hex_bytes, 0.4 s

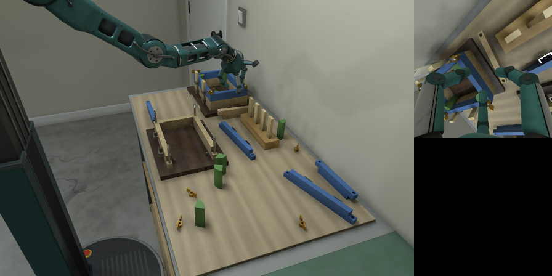R 112 546 1197, 14 95 28, -72 29 -63, 53, tips 0 -35 152, 31 18 152, -30 17 152. Base. Camera 709, -1 56 83, 100 2 0

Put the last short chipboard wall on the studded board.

820852917800800800A36800800800800800800800800800800800800
